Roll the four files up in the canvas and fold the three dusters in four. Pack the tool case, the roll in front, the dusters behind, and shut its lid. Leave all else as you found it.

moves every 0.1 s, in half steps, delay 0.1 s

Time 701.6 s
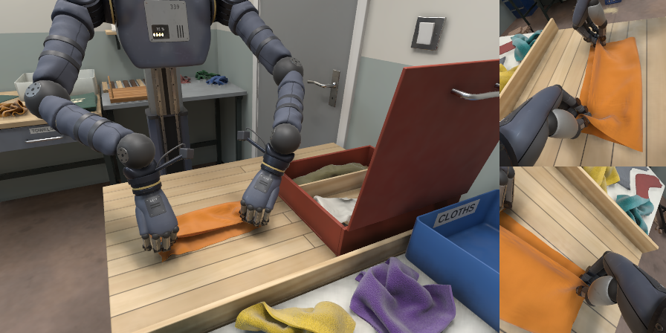C527 R453618388488595529551531420000t514542623i520556626m503556625r487558622l471560610e378550433 L500619412486595528544480588000t517455621i522442626m504447624r487441622l471440610e529544493

Rt501479502i501516499m501514500r501511500l501507499 Lt498525503i498487499m500481501r501491499l501493499
Rt500491500i500507499m501506499l501505500 Lt499509500i498494499m500495498r500495500l501495499
Rt500499500i500501500m500501500 Lt500501500m500499499
Rl500503500 Lt500497500i500502500m500502500
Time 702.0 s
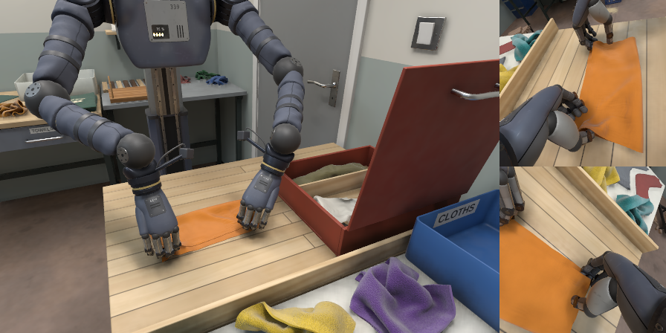C527 R453618388488595529551531420029t515524624i521569625m504569625r488569622l473570610e378550433 L500619412486595528544480588030t515476624i520431625m504431625r487432622l473430609e528544493

L500498500
R500498500
hold
L500498500
R500498500
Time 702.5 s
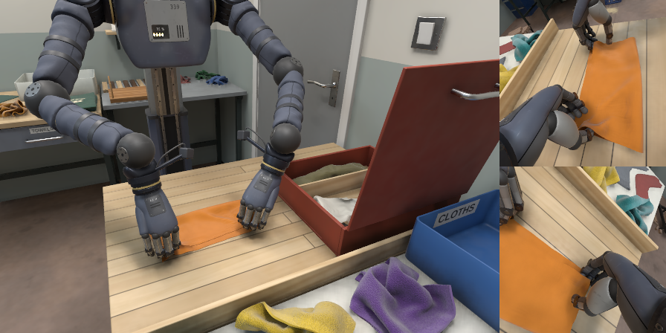C527 R453618388488595529551531420028t515526624i521568626m504568625r488569622l472570609e378550433 L500618412486595528544480588027t515474624i521432625m504432625r487432622l473430609e529544493

L500498500
R502498496 L502498496
R503498490 L506498489
R508498484 L508498484
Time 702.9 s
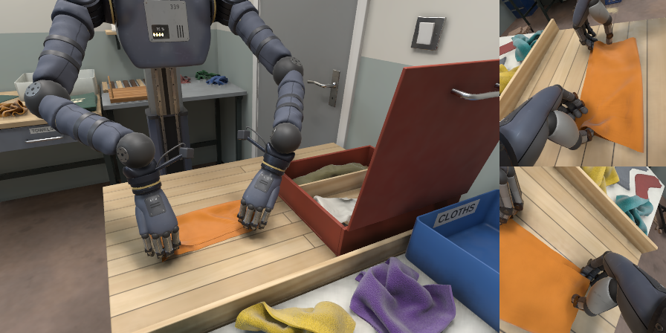C527 R454618387488595529551531420028t515526624i521568626m504568625r488569622l472570609e378550432 L500618411486595528544480588027t515474624i521432625m504432625r487432622l473430609e528543492

R509498482 L508500481
R508498480 L508500480
R509498478 L509496478
R510496476 L512494477
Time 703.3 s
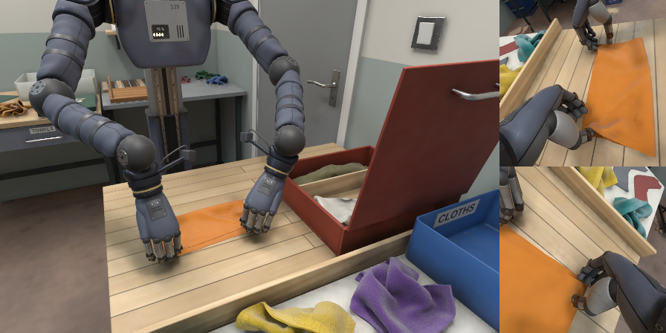C527 R456618382488595529551531420028t515526624i521568626m504568625r488569622l472570609e383548431 L502618407486595528544480588027t515474624i521432625m504432625r487432622l473430609e524542488

R509492478499500497500 L509492478498500499500
R510484481497498496500 L508484481496502500500
R507472483493498496500 L508472484492506498500
R505458491491498495500 L506458489490508497500
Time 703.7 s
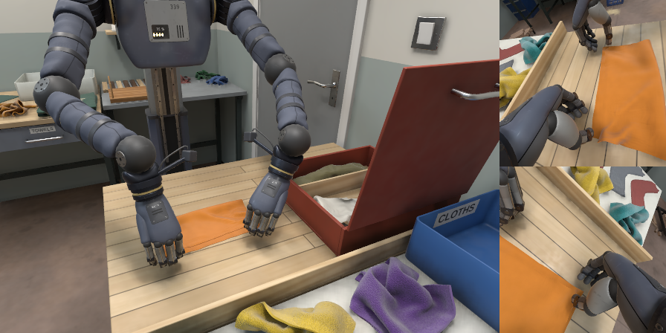C527 R458614378490596527553528420028t515526624i521568626m504568625r488569622l472570609e385547430 L504614402487596525545483587027t515474624i521432625m504432625r487432622l473430609e522540485

R498448499490498493500 L501448498488508496500
R484438509489496490500e438492492 L491448509486510497500
R467436519488496489500 L481452515483512498500e549492535
R454440528488496489500 L471456521481514497500
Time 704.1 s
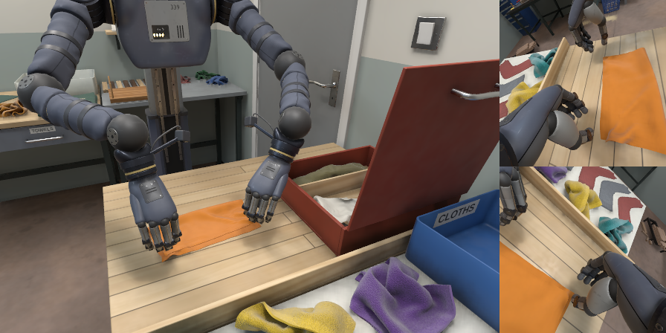C527 R455602379496598519556518419027t515526624i521568626m504568625r488569622l472570609e373545429 L503604403491598516552491585027t515474624i521432625m504432625r487432622l473430609e531538491

R447444531488496489500 L466460523481514497500
R447454531489496492500 L465468524484512496500
R455464526490496493500 L469474520488510498500
R473480517494496495500 L482486513493508501500
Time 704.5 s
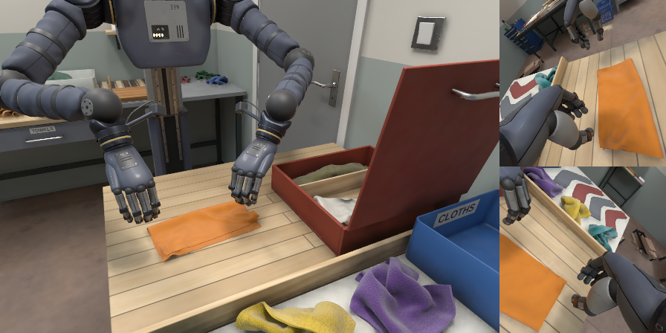C527 R444592385502600510559506420027t515526624i521568626m504568625r488569622l472570609e355544432 L496596407495600504559499581027t515474624i521432625m504432625r487432622l473430609e538538498

L495496504497504501500
hold
hold
R500500500
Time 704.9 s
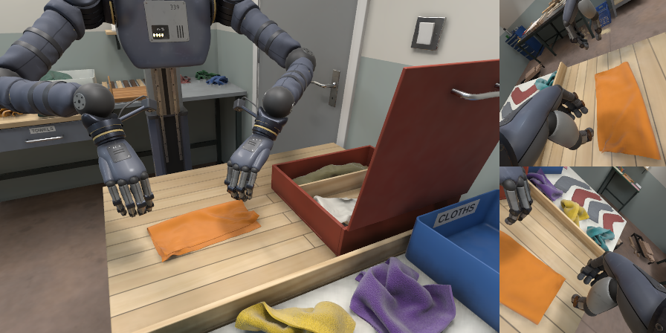C527 R443591385503600509560505420027t515526624i521568626m504568625r488569622l472570609e353543433 L495596407495600503560500580027t515474624i521432625m504432625r487432622l473430609e538538498

hold
R493498505 L491502500500502500500t500509500i500491500m500491500r500491500l500491500
R485496515498500499500 L480508499498508499500t500511500i500488500m500489500r500489500l500488500
R473492529496498495500 L466514500498516499500t500510500m500490500r500490500
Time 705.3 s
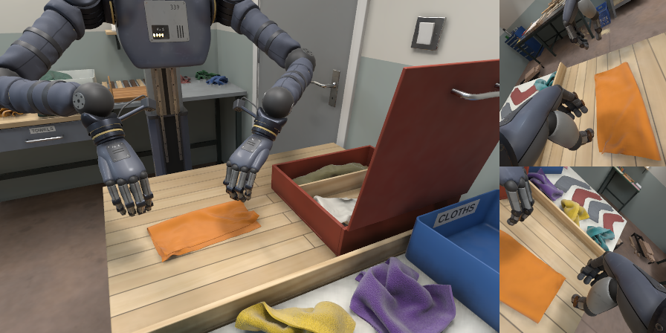C527 R442590387504600508560504420027t515526624i521568626m504568625r488569622l472570609e351543434 L493597407495600503562501578040t515480624i521425625m504425625r487425622l473423609e537538498

R460486542494494495500 L450520501496524498500
R453486550492494494500 L442526503496528498500
R454486553492494494500 L442530503496530498500
R458488555494494495500 L447536502497528496500
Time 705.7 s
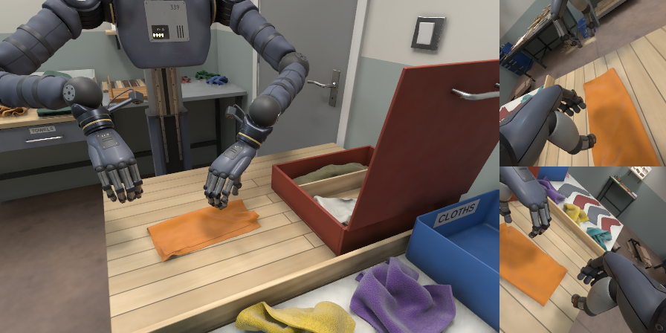C527 R432587398509600502564496423027t515526624i521568626m504568625r488569622l472570609e337540440 L481603407497600501578501562050t515485624i521420625m504421625r487420622l473418609e531541493

R460492558496494495500 L452542504496524498500
R463494557496494495500 L460550504498518499500
R467494555496494495500 L466556505498514499500
R474496545 L476552503498510499500
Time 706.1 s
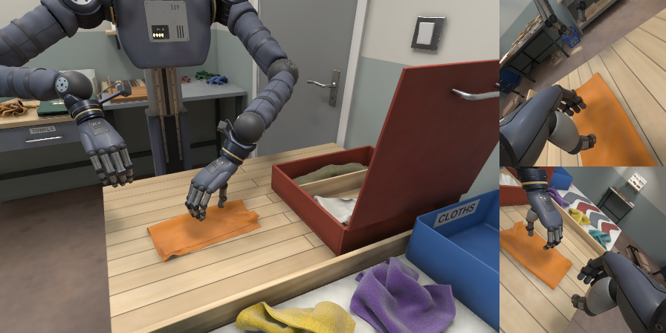C527 R424586410512599499567491426027t515526624i521568626m504568625r488569622l472570609e325535447 L472614408499600500586501551050t515485624i521420625m504421625r487420622l473418609e522546490

R484500530500496500500 L490542502
R494500515 L500528500500502500500
L503514499
hold
